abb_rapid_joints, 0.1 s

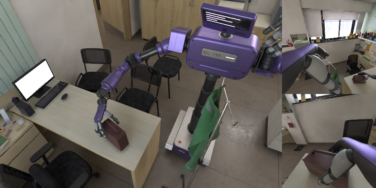R joints 19 59 -21 69 109 -44 -10, 784 -681 167, 12 64 -76, 99 -16 2, 150, tips 26 -6 218, 37 170 220, 7 169 219, -22 171 213, -48 172 185. L joints 125 41 -45 99 -83 101 -100, 518 191 1135, 13 -59 -80, -99 0 -16, 168, tips 26 19 216, 37 -182 218, 7 -183 219, -22 -184 213, -49 -181 180. Torso joints 635. Camera 1472 24 1593, -60 -33 -72, -45 89 -3
T_ROB_R: MoveAbsJ [18.8,58.9,-21.0,69.1,109.4,-43.6,-9.7], vmax, fine, tool0;
T_ROB_R: g_MoveTo 150.2;
T_ROB_R: Set_thumb [26.0,-6.5,217.9];
T_ROB_R: Set_index [37.1,170.4,219.9];
T_ROB_R: Set_middle [6.5,169.4,219.4];
T_ROB_R: Set_ring [-22.2,171.2,212.8];
T_ROB_R: Set_little [-48.2,171.6,184.8];
T_ROB_L: MoveAbsJ [124.5,40.6,-45.1,99.1,-82.8,101.1,-99.7], vmax, fine, tool0;
T_ROB_L: g_MoveTo 168.0;
T_ROB_L: Set_thumb [26.3,18.5,216.2];
T_ROB_L: Set_index [36.8,-182.4,218.3];
T_ROB_L: Set_middle [7.0,-183.0,219.2];
T_ROB_L: Set_ring [-21.9,-184.0,212.8];
T_ROB_L: Set_little [-49.1,-180.8,180.0];
Set_torso [634.8];

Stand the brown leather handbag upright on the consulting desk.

T_ROB_R: MoveAbsJ [18.8,59.5,-21.0,69.3,109.9,-43.8,-9.7], vmax, fine, tool0;
T_ROB_R: g_MoveTo 149.8;
T_ROB_R: Set_thumb [26.1,-6.3,218.0];
T_ROB_R: Set_index [37.1,170.3,219.9];
T_ROB_R: Set_middle [6.6,169.7,219.4];
T_ROB_R: Set_ring [-22.0,170.8,213.2];
T_ROB_R: Set_little [-48.1,171.6,184.9];
T_ROB_L: MoveAbsJ [124.5,40.6,-45.1,99.1,-82.8,101.1,-99.6], vmax, fine, tool0;
T_ROB_L: Set_index [36.9,-182.3,218.3];
